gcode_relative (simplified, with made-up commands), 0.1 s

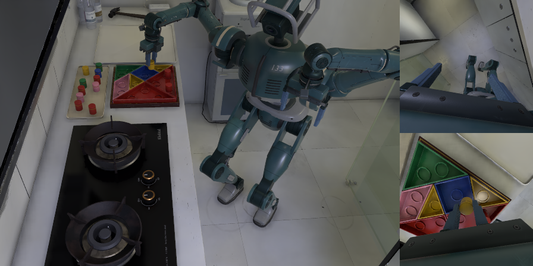R 195 -535 93, 1 -10 -100, -100 -1 0, 29. L 329 256 294, 0 0 -100, 0 -100 0, 110. Base. Camera 1269 536 1021, -61 -43 -67, -62 78 6

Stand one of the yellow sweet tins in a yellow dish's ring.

T1 G91 G1 X-11.6 Y1.3 Z-5.0 A0.0 B0.0 C0.0 S25.8
